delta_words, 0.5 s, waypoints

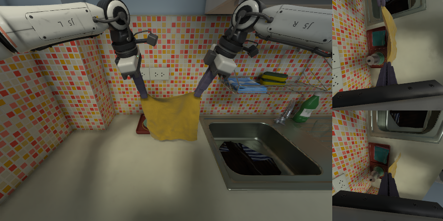R 127 192 447, -30 91 29, -5 29 -96, 2. L -90 198 447, 15 94 30, 6 29 -96, 2. Base. Head 0 32. Camera 497, 0 52 85, 100 0 0

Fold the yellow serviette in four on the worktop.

R right 0 tipaway 0 open 1 L right 0 tipaway 0 open 1 B500500500
